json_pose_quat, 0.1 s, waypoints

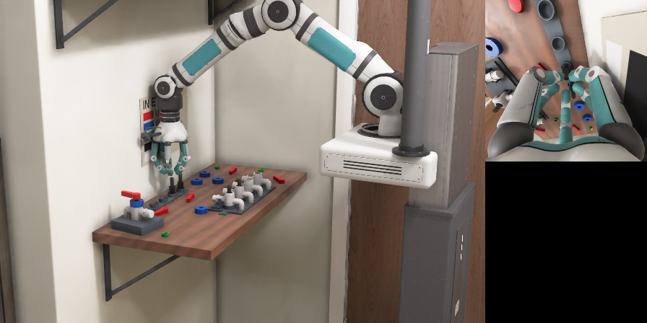R 682 96 89, 0 -1 -100, 39 -92 1, 24, tips 0 -20 146, 20 -6 146, 12 16 146, -12 16 146, -19 -6 146. Base. Camera -485 1873 666, 45 -86 -25, -89 -46 0
{"arm": {"position": [0.682, 0.096, 0.089], "rotation": [0.003, 0.980, 0.201, -0.001], "gripper": 0.024, "thumb": [0.000, -0.020, 0.146], "index": [0.020, -0.006, 0.146], "middle": [0.012, 0.016, 0.146], "ring": [-0.012, 0.016, 0.146], "little": [-0.019, -0.006, 0.146]}, "base": [0.000, 0.000, 0.000]}

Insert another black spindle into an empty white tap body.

{"arm": {"position": [0.681, 0.095, 0.082], "rotation": [0.004, 0.980, 0.201, -0.002], "gripper": 0.025, "thumb": [0.000, -0.019, 0.146]}, "base": [0.000, 0.000, 0.001]}
